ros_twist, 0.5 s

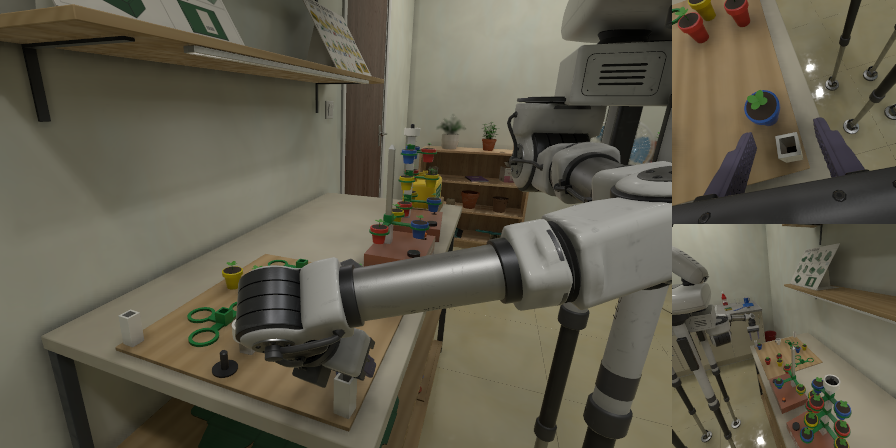R 485 344 95, -6 -69 -72, -100 8 0, 60. Base. Camera 329 758 434, 37 -88 -30, -92 -39 1

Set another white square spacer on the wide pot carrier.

twist: {linear: {x: -0.001, y: -0.002, z: -0.068}, angular: {x: 0.00, y: 0.00, z: 0.00}}
gripper: {position: 0.040}
cmd_vel: {linear: {x: 0.000, y: 0.000}, angular: {z: 0.000}}
